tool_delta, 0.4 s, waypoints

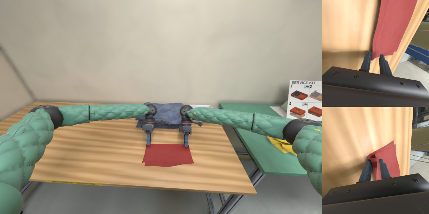R 158 626 516, -3 82 -57, -5 -57 -82, 24. L -78 626 529, -4 82 -57, -4 -58 -82, 23. Base. Head 3 33. Camera 1454, 0 55 83, 100 0 0

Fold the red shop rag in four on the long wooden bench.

R501503473506500500500 L501503473506500500500 B500500500
